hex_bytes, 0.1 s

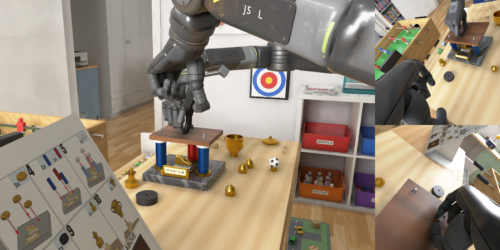R -9 260 898, 1 100 -7, -37 -6 -93, 0, tips 17 35 106, 19 56 109, 6 45 63, -10 42 56, -22 42 51. L 1 125 580, 12 99 8, 53 0 -85, 28, tips 16 -17 107, 16 -76 108, 6 -44 74, -10 -40 66, -21 -39 60. Base. Camera 1125, 0 25 97, 100 0 0

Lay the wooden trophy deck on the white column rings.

800800800800800800E608008008008008008008007F38228007F88218067F881A800800800800800800B6A800800800800800800800800800800800800800800800800800800
